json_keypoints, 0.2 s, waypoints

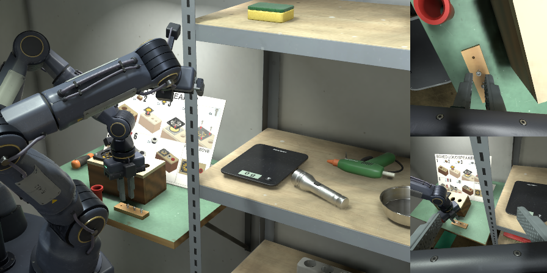R 298 -283 480, 72 48 -50, 51 -86 -9, 110. L 425 30 57, 0 0 -100, 94 -34 0, 17. Base. Camera -610 -1095 876, 72 57 -39, 62 -79 -2
{"right": {"points": [211.7, -341.4, 539.6, 265.1, -227.7, 486.1, 331.4, -339.0, 474.0]}, "left": {"points": [424.8, 29.5, 176.6, 442.1, 23.6, 56.6, 407.7, 36.2, 56.6]}, "base": [0.0, 0.0, 0.000]}

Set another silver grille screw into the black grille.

{"right": {"points": [211.7, -341.3, 539.6, 265.2, -227.7, 486.0, 331.4, -338.9, 474.0]}, "left": {"points": [424.6, 29.4, 169.0, 441.9, 23.5, 49.0, 407.6, 36.1, 49.0]}, "base": [0.1, 0.0, 0.000]}
